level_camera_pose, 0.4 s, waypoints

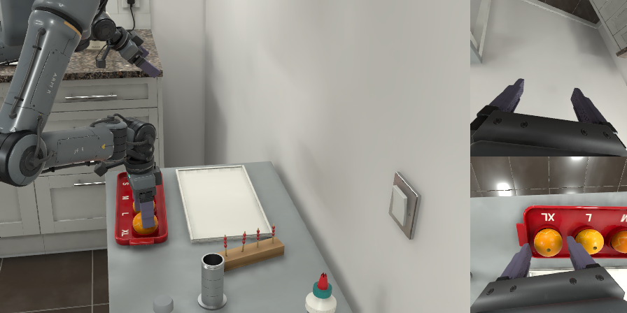R -193 798 1278, 5 100 2, -34 0 94, 71. L -244 606 1834, 56 66 49, -42 -28 86, 94. Base. Camera 854, 1 45 89, 100 -3 0
R452699570505600502466500594071 L439652708556566549458472586094 B500500500

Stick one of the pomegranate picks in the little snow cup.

R459687566504600501471500596031
